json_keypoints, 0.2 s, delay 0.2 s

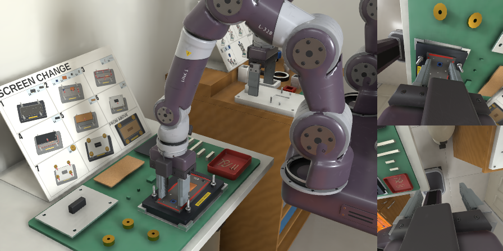R 345 -187 177, 0 0 -100, 0 -100 0, 94. L 357 252 51, 0 1 -100, 100 1 0, 45. Base. Camera -127 947 682, 47 -75 -47, -84 -54 1
{"right": {"points": [345.5, -187.2, 296.6, 345.2, -130.3, 176.6, 345.3, -244.3, 176.7]}, "left": {"points": [357.2, 251.2, 170.9, 389.4, 252.4, 50.8, 324.4, 251.6, 50.9]}, "base": [0.0, 0.0, 0.000]}

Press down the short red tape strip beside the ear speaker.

{"right": {"points": [345.7, -187.0, 296.5, 345.4, -130.2, 176.5, 345.4, -244.2, 176.6]}, "left": {"points": [356.4, 250.2, 162.9, 388.5, 251.2, 42.9, 323.6, 250.5, 43.0]}}
